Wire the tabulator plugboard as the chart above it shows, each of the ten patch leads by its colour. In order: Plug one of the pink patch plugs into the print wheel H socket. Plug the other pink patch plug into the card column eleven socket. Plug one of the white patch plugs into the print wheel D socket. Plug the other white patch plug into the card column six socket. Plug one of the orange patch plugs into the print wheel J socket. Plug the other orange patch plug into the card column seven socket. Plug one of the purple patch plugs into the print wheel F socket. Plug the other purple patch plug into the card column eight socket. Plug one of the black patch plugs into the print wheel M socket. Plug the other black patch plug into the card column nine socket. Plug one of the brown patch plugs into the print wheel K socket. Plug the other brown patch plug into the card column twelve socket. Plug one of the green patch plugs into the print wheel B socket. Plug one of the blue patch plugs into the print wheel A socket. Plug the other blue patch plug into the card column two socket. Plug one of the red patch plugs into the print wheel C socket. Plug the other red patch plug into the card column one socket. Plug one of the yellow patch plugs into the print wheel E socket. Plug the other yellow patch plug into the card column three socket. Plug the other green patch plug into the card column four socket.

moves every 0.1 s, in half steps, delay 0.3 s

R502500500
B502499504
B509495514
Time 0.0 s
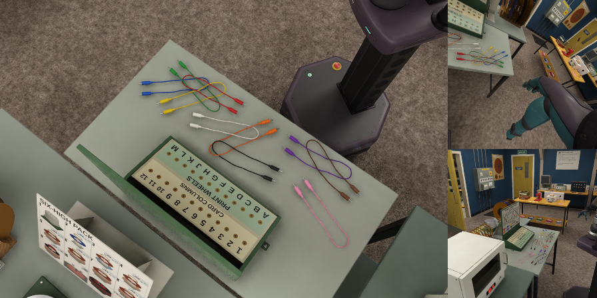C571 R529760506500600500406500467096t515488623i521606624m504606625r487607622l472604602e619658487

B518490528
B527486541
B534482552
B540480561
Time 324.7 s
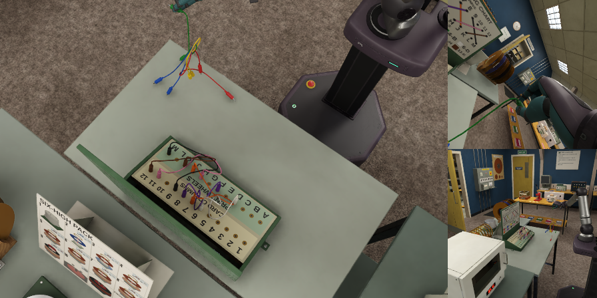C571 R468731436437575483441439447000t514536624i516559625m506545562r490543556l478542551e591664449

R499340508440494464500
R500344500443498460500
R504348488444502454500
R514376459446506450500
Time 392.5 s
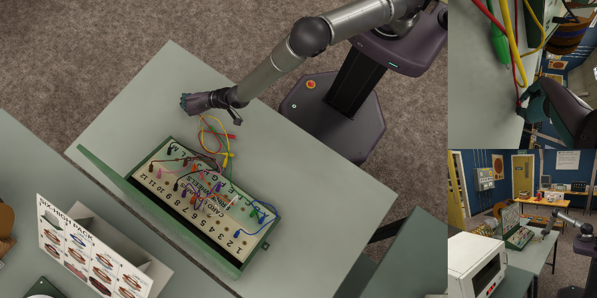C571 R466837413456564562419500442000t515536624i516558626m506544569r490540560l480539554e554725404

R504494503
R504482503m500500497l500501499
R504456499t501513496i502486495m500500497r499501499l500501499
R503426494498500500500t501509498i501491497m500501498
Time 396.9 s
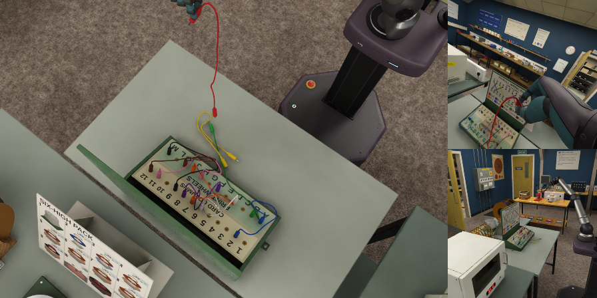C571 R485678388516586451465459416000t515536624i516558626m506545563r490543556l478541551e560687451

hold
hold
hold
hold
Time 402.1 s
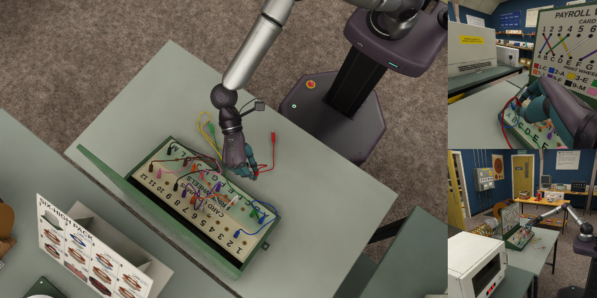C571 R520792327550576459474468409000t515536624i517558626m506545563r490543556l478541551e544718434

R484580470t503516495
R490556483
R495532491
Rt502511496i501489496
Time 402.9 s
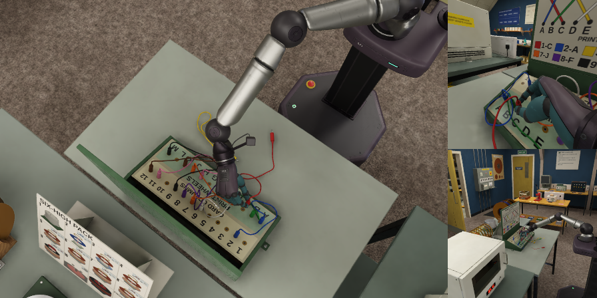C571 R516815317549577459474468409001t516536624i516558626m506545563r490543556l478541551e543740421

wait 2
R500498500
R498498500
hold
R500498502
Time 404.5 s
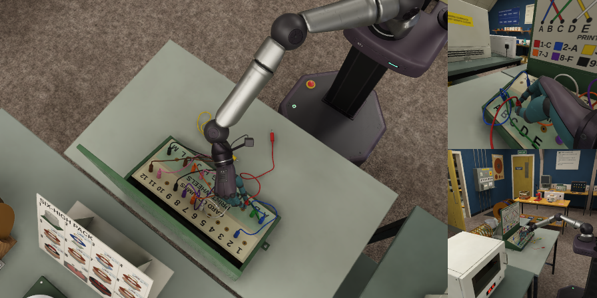C571 R514816316549577459474468409001t515535625i516558626m506545564r490542558l478541552e544742420

hold
Rt500508498i501491497
Rt500509498i501490497
Rt500511497i501489496m500500499r499500499l500500499
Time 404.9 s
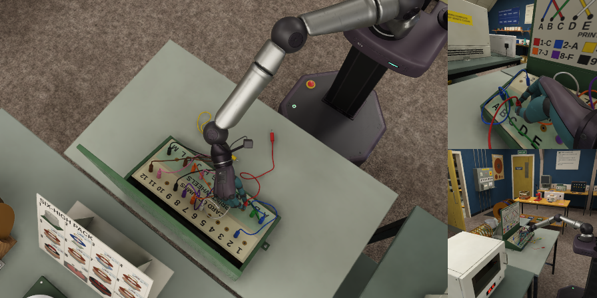C571 R514818316549577459474468409001t516535625i516558626m507545565r490543558l478541553e544744419

Rt500512496i502488496
Rt501514495i503486495m500500499
Rt501517494i503483494m500500499r500501499
R504504501
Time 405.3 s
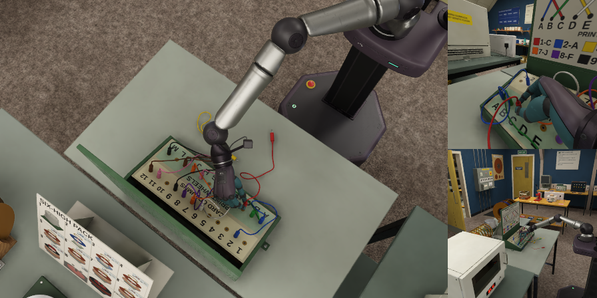C571 R514818316549577459474468409001t516535625i516557626m507545564r490542557l478541552e544744418

R504506501t501517494i502482493l501500499
R502510500498500502500
R500512500496500501500
R500516500494500501500
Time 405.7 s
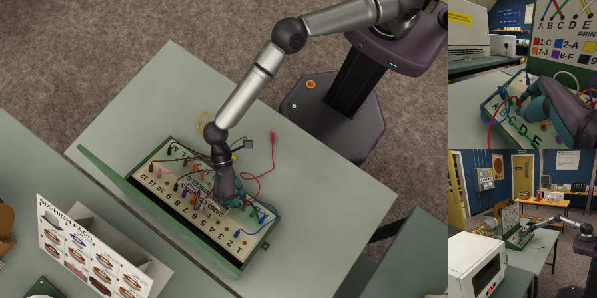C571 R514818316549577459474468409001t516536624i516557626m507545563r490543556l478541552e544745418

R502516500494500501500
hold
hold
R504508501
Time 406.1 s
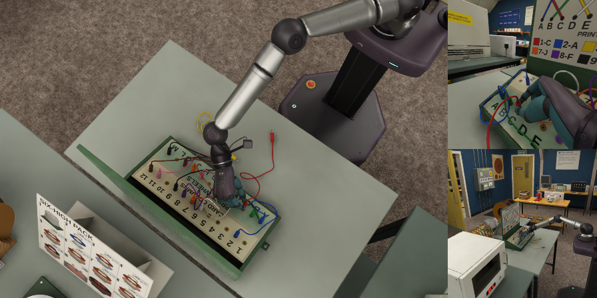C571 R513819316549576457474465410001t516535625i516557626m507545562r490543556l478541551e544747419

hold
hold
R506510499t501520493i504480492
R506512499498500502500t501523491i504477490
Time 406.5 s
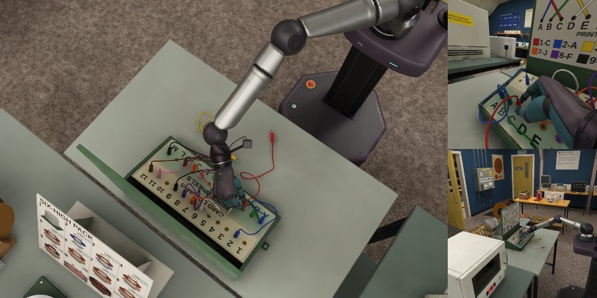C571 R513819316549576456474464410001t517536624i516557626m507545562r490543556l478541551e544748419

R506514497496500501500t501524491i503476489
R506514497494498501500
R504518499494498501500
R504522499494500503500
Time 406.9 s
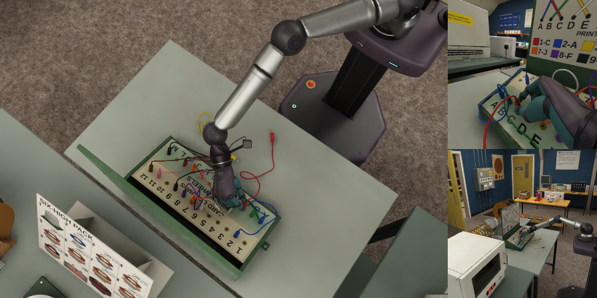C571 R513820316548576456475464410000t518536624i521557626m507545562r490543556l478541551e544748419

R504524501494500503500
R504524499
R504524499496500501500
R506522499
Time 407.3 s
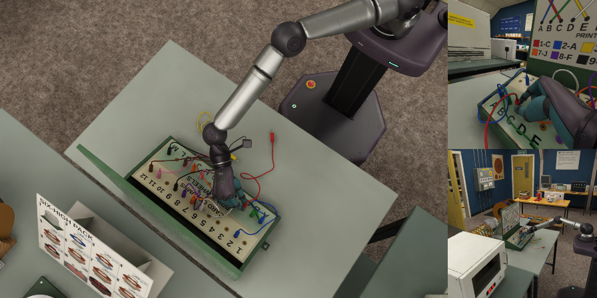C571 R513820315548574453476460412000t520537624i516557626m507545562r490543556l478541551e544751419

R506520499500500500500
hold
hold
hold
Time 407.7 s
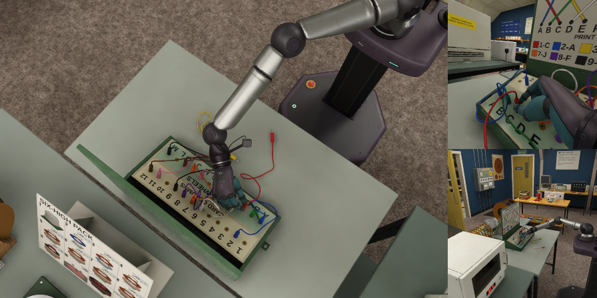C571 R512821315547573451476457413000t522538624i516557626m507545562r490543556l478541551e544752419

R513506496508500497500t496519492i504478490m500500502l500500501
R519492494513500496500t497505498i501494497m500501504r500499502l500500503
R519488494513500496500t496492501i499506500m500498509r500499505l501498507
R519488496t496489501i498511501m500498507r500498505l500498504
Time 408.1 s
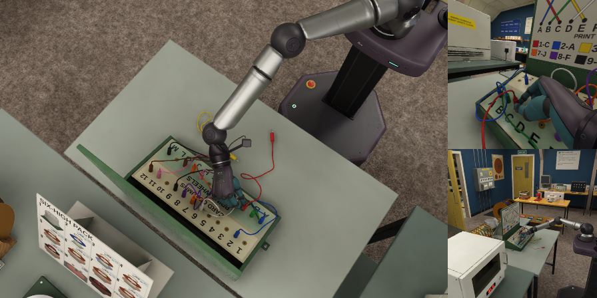C571 R512821316547574451476458413000t519543623i517552624m507545562r490543556l478541551e544752419

Rt497488501i498512501m499499506l500499502
R512494500t500491501i499509501m499500504r500500502l500500502
R510488503504500497500t500497501i500502501m499500505r500500502
R509478505506500497500t501501500i500499500m500500506r500500502
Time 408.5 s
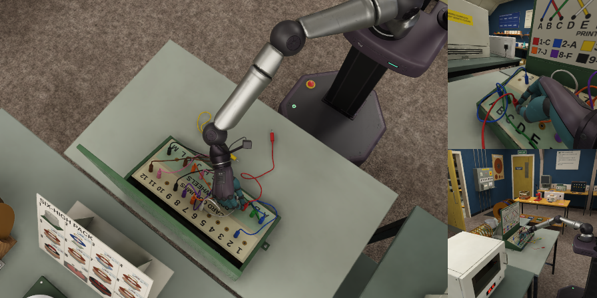C571 R513820315548576456475464410002t515534624i516559625m507544568r490541561l478539556e544747419

R509476507506502497500i500498500m500500507r500500502l501500502
R509478507m500500507r500500502
R505484507m500500502
Rm500500498r500499501
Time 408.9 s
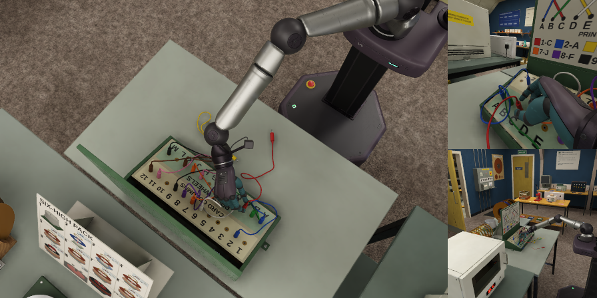C571 R514818315549576458474466409009t515530625i515564626m506544573r490541564l478539558e544744419

R502494502m500499498
Rm500500498r500499501
hold
hold
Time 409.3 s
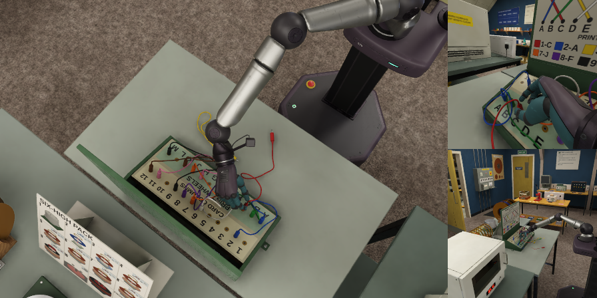C571 R515816316549577458473468409008t515530624i515563625m506544576r490541565l479539560e543741421

R504500501t500502500i500498500m500500499
R506500499t501506498i501494498m500500497r500500498l500500498
Rt500504500i501495500m500500499r500500499l500499500
Rr500500501
Rt499501501i500499501m500500501r500500501l500500501
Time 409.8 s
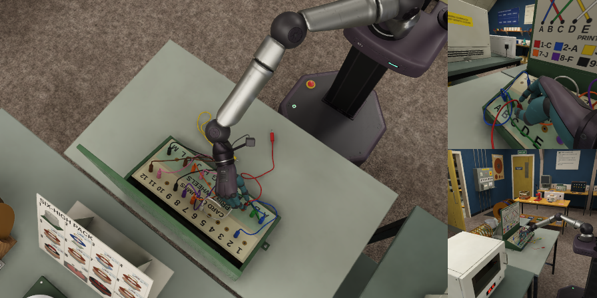C571 R515816316549577458473468409004t515533624i516560625m506544574r490540566l479539559e543741421

Rt500503500i500496500
R502498502t500504500i500495500
Rt500504500i500495500
Rt500501500i500498499
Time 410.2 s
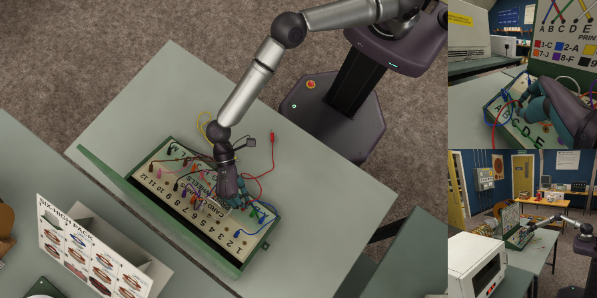C571 R516816316549577458473468409000t515536624i516557626m506544574r490540566l478539560e543741421

Rt500505498i501494497m500500499r500500498l501500499
Rt501510497i502489496m500500497r500500497l501500497
Rr500500497
R498502502m500500497r500500497l501500497
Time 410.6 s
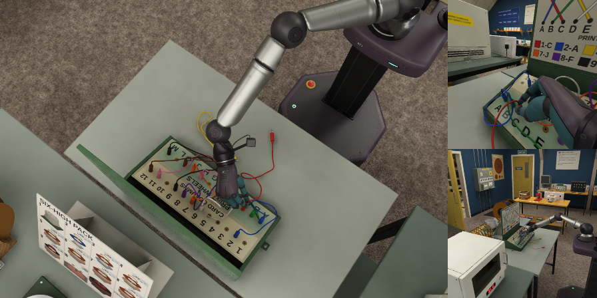C571 R516816316549577458473468409000t515537625i516555626m506544574r490540566l479539559e543741421

R496506501498498502500m500500497r500500497
R496512501494498503500m500500497r500500497l501500498
R496518501492498503500m500500497r500500497l500500498
R496522501489500505500
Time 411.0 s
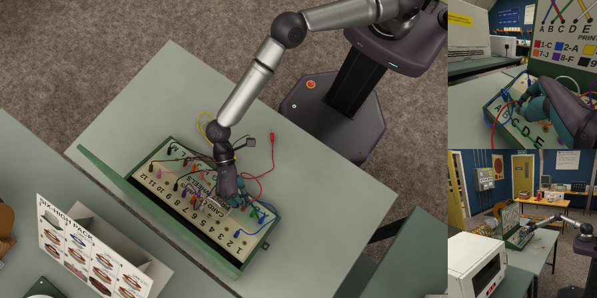C571 R515816316549576458474467409000t516537625i517554626m506544570r490540562l479539556e543742420

R496528501489500505500i501491497m500500497r500501498l500501498
R496530501487500504500
R498532500489498505500
R498528502t497508498m500501498r499501499l500501499
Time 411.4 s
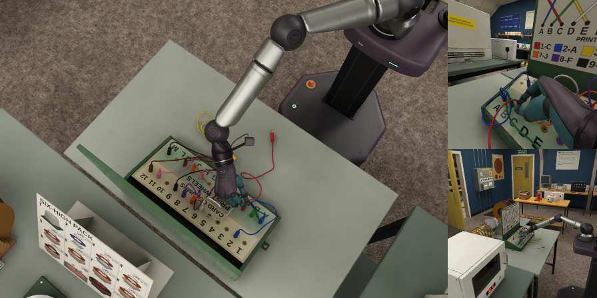C571 R514817316548575454475461411000t518537625i517554626m506544566r490540559l479539553e543746421

R500528500497500504500
R500526500
Rm500500501r500501500
hold
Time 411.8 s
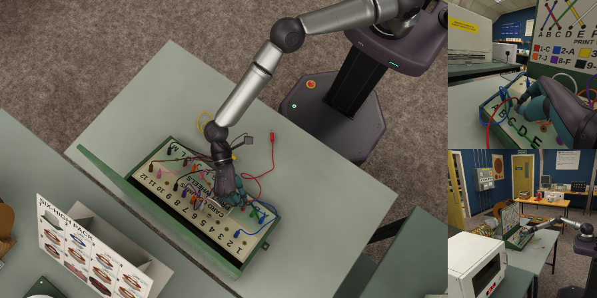C571 R514818316547572450477456414000t520539624i516555626m506545564r490541558l479541552e543750422

hold
R504508499512502498500
R508492499519502496500
R508490499517502496500
Rl500500501
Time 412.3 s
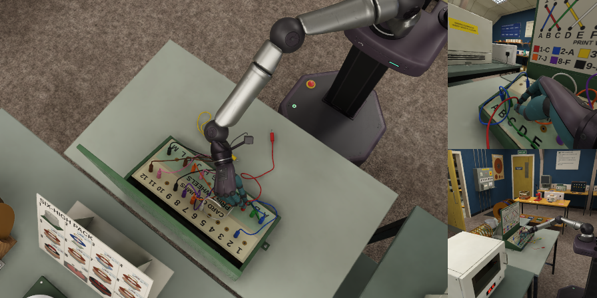C571 R514818316547573450476456413000t520539625i516555626m506545565r490542558l478541552e543750422

Rt498504498i501494498m500500502r500500502
R506496503502500500500t498498499i500502499m500499504l500499503
Rt498494499i499507499m500499508r500498506l501498506
Rt499493500i499508499r500500504
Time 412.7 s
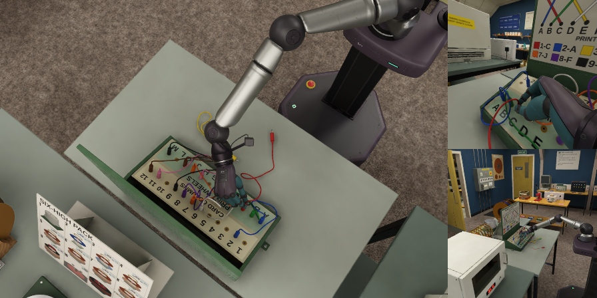C571 R514817316548575455475463411000t517538625i516555626m506545565r490542558l478541553e543745421

Rm500500505r500501504
Ri500503500r500500502l500500502
hold
Rr500499501
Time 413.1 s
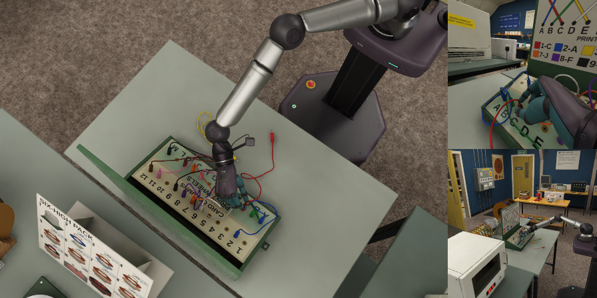C571 R515817316548575455475463410007t515531624i515562625m506544573r490541564l479539558e543744422

R502498500r500499501
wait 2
R503486504
R505472511
R508444517
R511418526
R514386532
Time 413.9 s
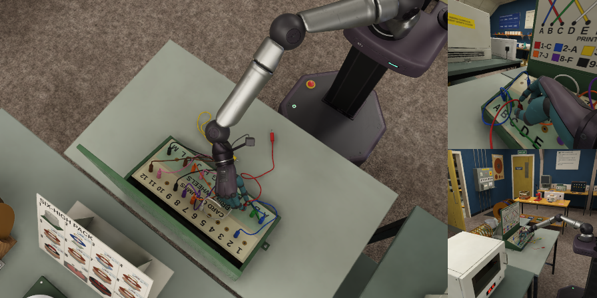C571 R515816316548575455475463410008t515530624i516563625m506544574r490540566l479539560e543742422

R517364539
R519350541502502502500
R522346543506504503500
R526346544509506505500e548354545
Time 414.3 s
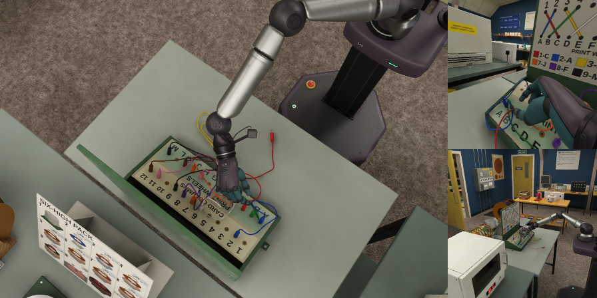C571 R516802320548575455475463411008t515530624i516563625m506544574r490540566l479539560e542728430

R532348547511508508500e565350539
R539356552517514510500
R547372555523518511500
R560424561528524514500
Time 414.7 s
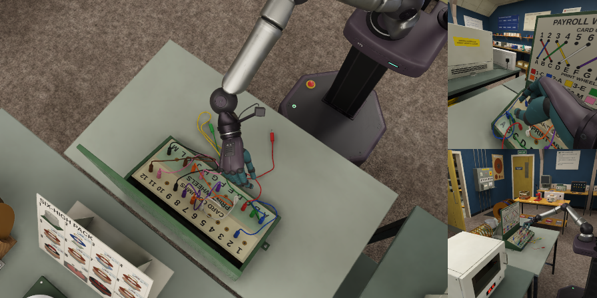C571 R519777327545578456473465410008t515530624i516563625m506544574r490540566l479539560e549704438

R571488560532526514500
R564562549529522512500
R550612537523516507500
R531640524516510504500
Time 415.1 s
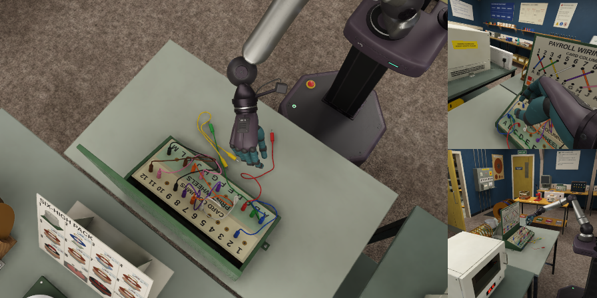C571 R527759336535586462465475410008t515530624i516563625m506544574r490540566l479539560e566681443

R522642515
R513626510
R509604507
R505574505
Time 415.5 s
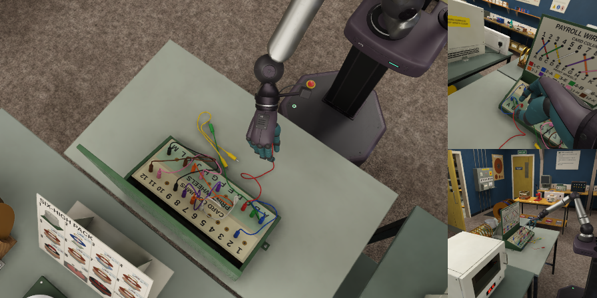C571 R534777342528591471457484411008t515530624i516563625m506544574r490540566l479539560e564683443

R504550503
hold
R502512500
hold
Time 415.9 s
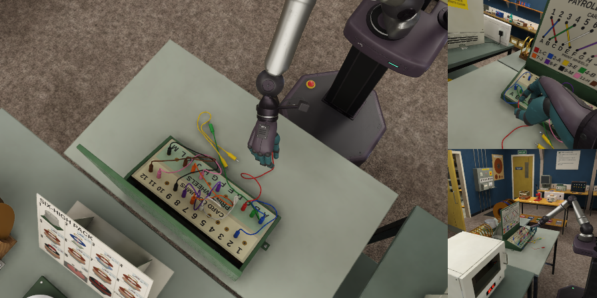C571 R536794343528592471457485411008t515530624i516563625m506544574r490540566l479539560e554694446

hold
hold
B501500500
B509500500
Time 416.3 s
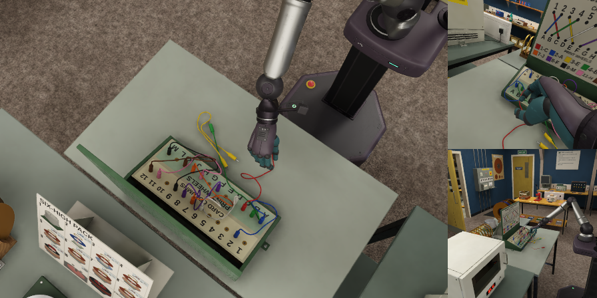C571 R536796343528592471457485411008t515530624i516563625m506544574r490540566l479539560e553696446

B524502500
B537503500
B543503500
B538502500
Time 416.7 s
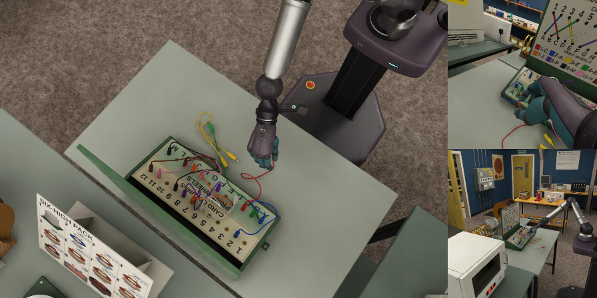C571 R534795340527592471457485411008t515530624i516563625m506544574r490540566l479539560e551696442

B525502500
hold
hold
hold
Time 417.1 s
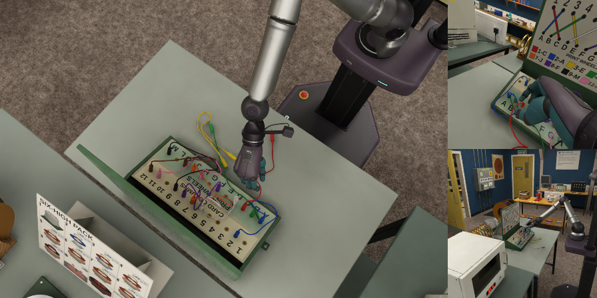C571 R524797325528592472457486411008t515530624i516563625m506544574r490540566l479539560e542696429

R500500500
hold
hold
hold
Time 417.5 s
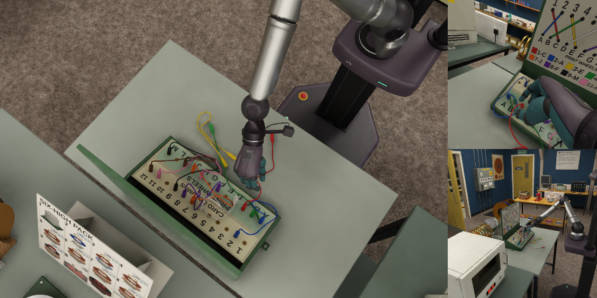C571 R525796327528592471457485411008t515530624i516563625m506544574r490540566l479539560e543696429

hold
R505502509501504504500t500499500i500502500
R508506517505508507500
R514510530514518516500i499501500
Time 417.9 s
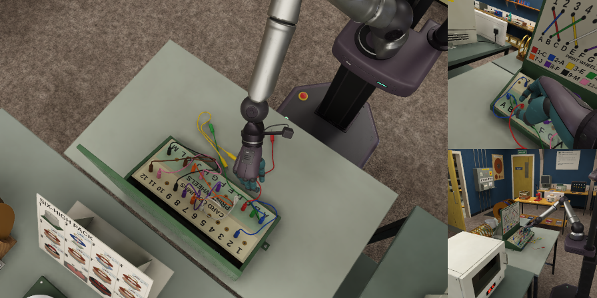C571 R525796326528592471457485411008t515530624i516563625m506544574r490540566l479539560e543696429

R518514543523528523500t500499500
R527522556534540531500
R533530567542550534500e554440447
R534536575548556535500e560444417
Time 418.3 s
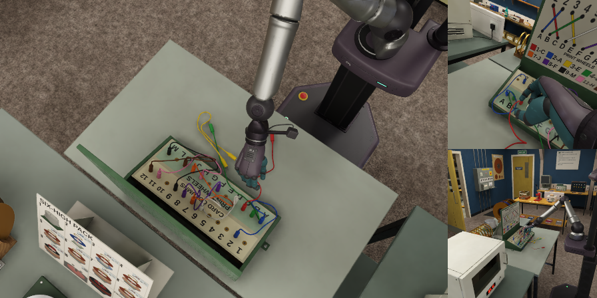C571 R526798330519595475451487414010t515529624i515564625m506544574r490540566l479539560e545693430

R533540581552560535500e556458399
R533544585554560534500
R533548587554562534500
R531552585556560532500
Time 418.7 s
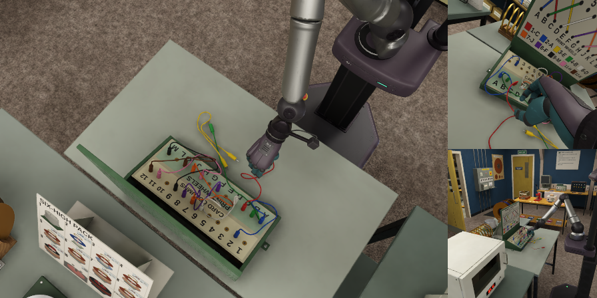C571 R530804342497600497429496430010t515529624i515564625m506544574r490540566l479539560e553684420

R529554583559560530500
R528558578561558526500
R526562574564556521500
R523568570565552515500e488614393
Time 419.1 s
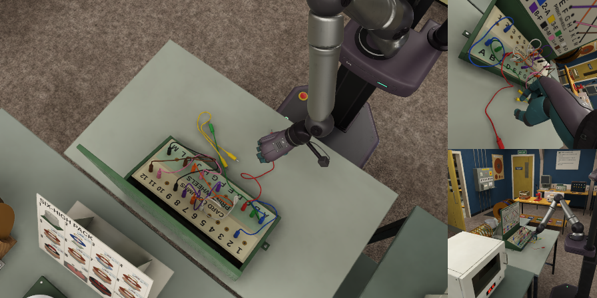C571 R534812357484594531410499457010t515529624i515564625m506544574r490540566l479539560e557687401

R521574565559548510500
R519576557546538504500
R514574546532526502500
R508558531
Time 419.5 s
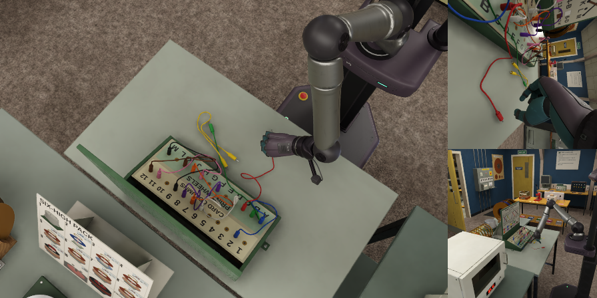C571 R538822369490576565401499486010t515529624i515564625m506544574r490540566l479539560e555704383

R506544519
hold
R501512504
hold
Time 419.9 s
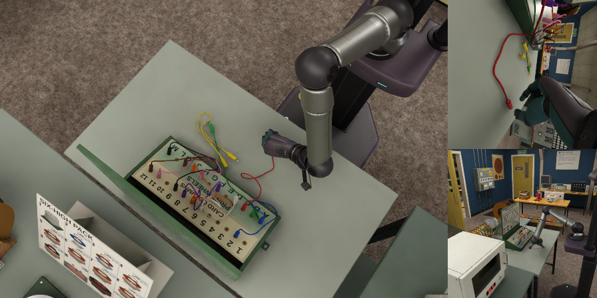C571 R540832376498566575400500497010t515529624i515564625m506544574r490540566l479539560e554717377

hold
hold
hold
hold
hold
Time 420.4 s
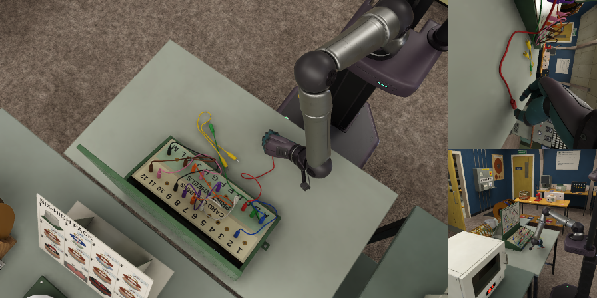C571 R540834376498566575400500497010t515529624i515564625m506544574r490540566l479539560e554718376

R500500502
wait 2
R502510502500496500500
R504520503498494500500
R504524503
R502520502
R500512502500498500500
hold
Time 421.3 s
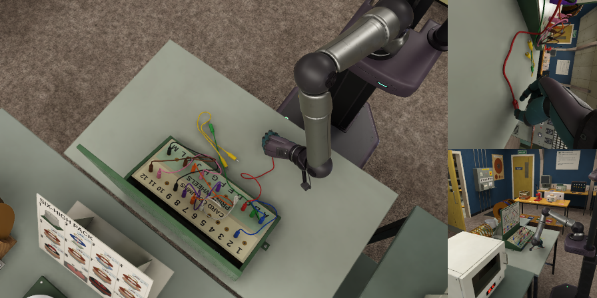C571 R541836376496566575400500495010t515529624i515564625m506544574r490540566l479539560e554720375

hold
Rt501505500i501497500
hold
Rt501505500i501496500
Rt500505500i500496500
